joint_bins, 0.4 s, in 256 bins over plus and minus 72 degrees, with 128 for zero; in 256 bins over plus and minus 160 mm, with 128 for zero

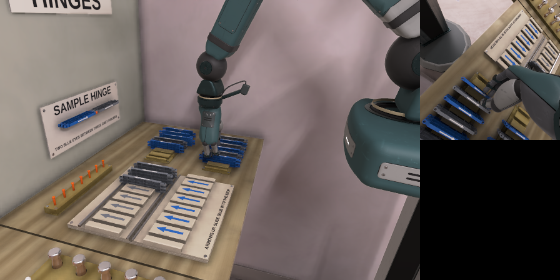R joints 1 37 117 25 -96, 471 -39 64, 6 -60 -80, -7 80 -60, 14, tips 15 32 125, 24 61 125, 6 61 125. Torso joints 635. Base. Camera 215 647 414, 34 -85 -41, -92 -39 4

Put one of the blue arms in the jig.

128 128 128 128 125 36 128 128 128 128 128 128 128 128 128 128 128 128 128
